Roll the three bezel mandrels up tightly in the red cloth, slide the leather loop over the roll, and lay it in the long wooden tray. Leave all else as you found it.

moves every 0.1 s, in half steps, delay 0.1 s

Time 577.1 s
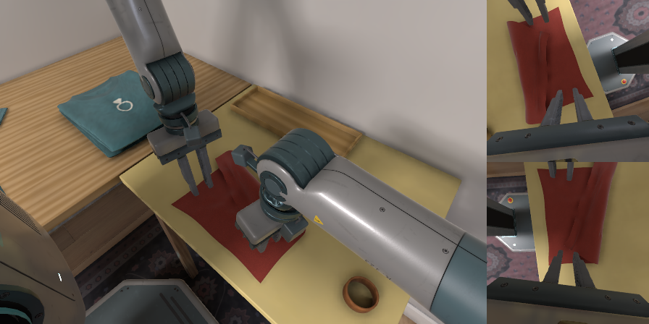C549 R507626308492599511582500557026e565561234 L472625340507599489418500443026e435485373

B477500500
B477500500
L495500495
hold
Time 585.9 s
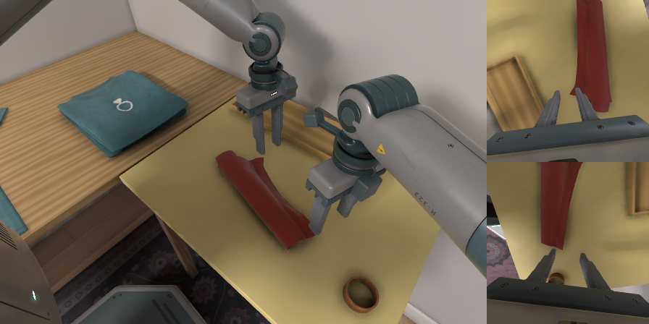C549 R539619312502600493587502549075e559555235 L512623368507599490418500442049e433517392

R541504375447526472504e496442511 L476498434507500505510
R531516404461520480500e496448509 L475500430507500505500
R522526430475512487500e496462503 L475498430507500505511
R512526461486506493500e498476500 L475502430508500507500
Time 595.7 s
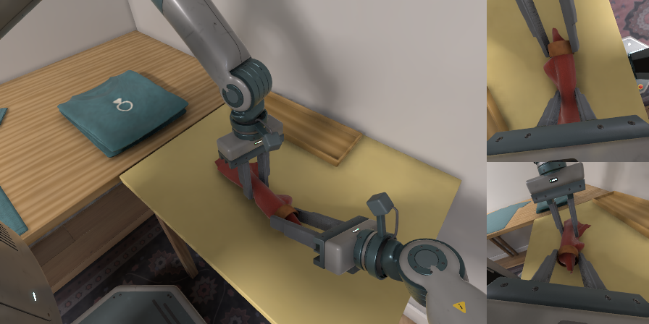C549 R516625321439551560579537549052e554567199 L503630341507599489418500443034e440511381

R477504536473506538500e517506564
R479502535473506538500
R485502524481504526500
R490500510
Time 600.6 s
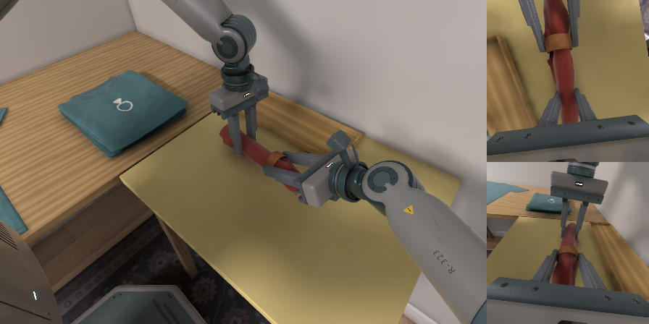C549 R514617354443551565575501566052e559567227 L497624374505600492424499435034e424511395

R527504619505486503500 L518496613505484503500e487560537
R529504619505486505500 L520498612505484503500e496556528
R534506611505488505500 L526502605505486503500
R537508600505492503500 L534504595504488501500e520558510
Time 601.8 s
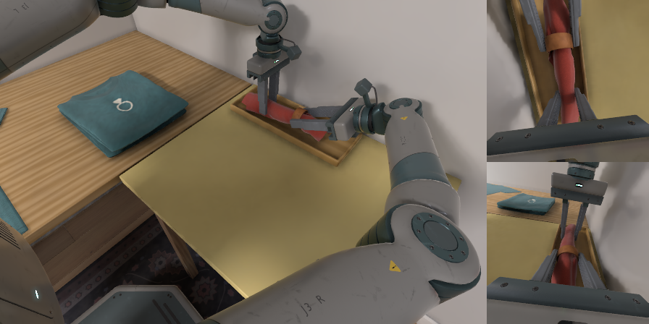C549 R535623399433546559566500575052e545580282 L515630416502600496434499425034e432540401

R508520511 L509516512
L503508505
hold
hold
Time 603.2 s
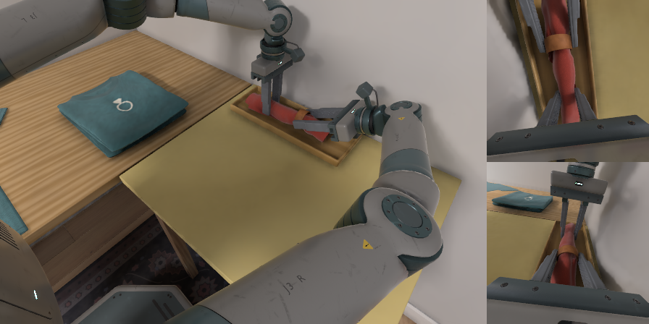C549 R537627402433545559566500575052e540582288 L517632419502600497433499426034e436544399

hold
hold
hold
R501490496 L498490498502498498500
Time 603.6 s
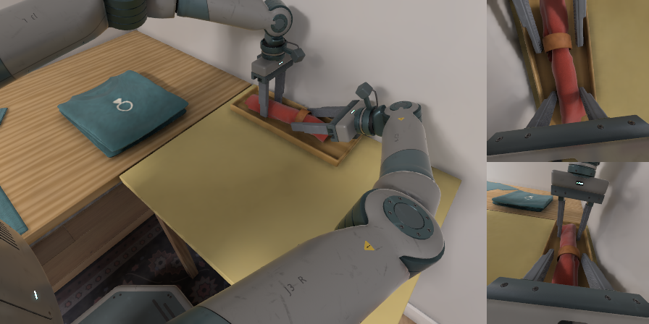C549 R537627402434546559566499575070e541582288 L517632419502600497433499426058e436544399

R505468493 L498468500
R508446488 L496444499
R509432484 L491426494
R507428474 L479418488
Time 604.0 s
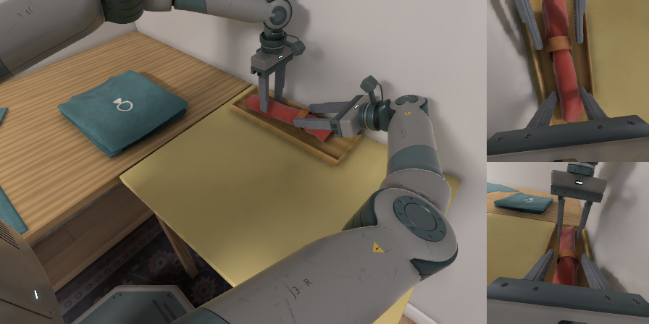C549 R538621401434546559567499575070e542579286 L517626419503600497434500425058e434541399

R506430462 L461420482e464434512
R501432447 L443424473500498500500e444424518
R496434431 L425422465e427416521
R493436418 L418426460
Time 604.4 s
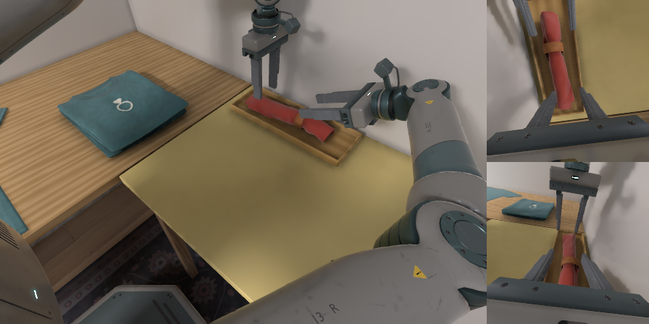C549 R539609394434546559567499575070e548573278 L510612416503600498434500425058e427530402

R492436412 L423432463
R490442414 L441452472
R493450426 L466474485
R494464444
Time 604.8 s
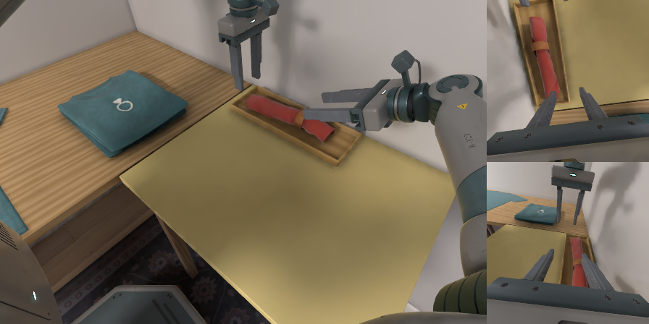C549 R538598379434546560567499574070e555568260 L498601410503600498434501425058e414517405

R495482468
L498502498
R495498497
hold
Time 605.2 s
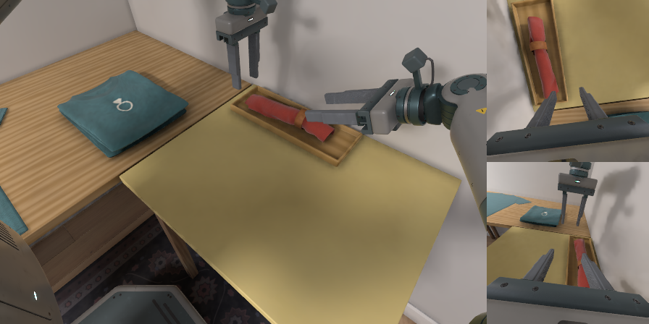C549 R538595374434546559567499575070e557566252 L498601410503600497434500425058e412516406

hold
hold
hold
hold
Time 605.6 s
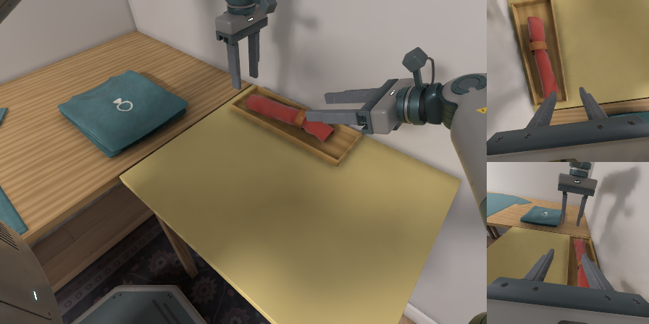C549 R538595374434546559566499575070e557566252 L498601410503600497434500425058e412516406

hold
hold
hold
hold
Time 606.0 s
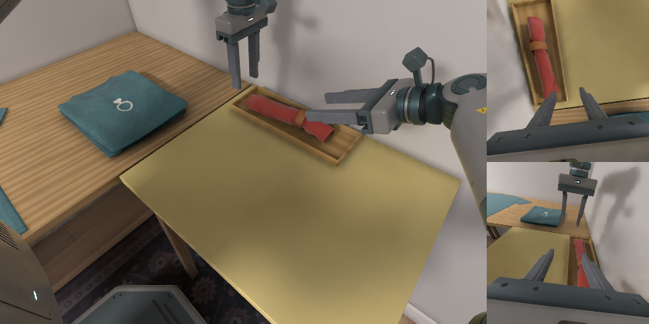C549 R538595374434546559566499575070e557566252 L498601410503600497434500425058e412516406

done
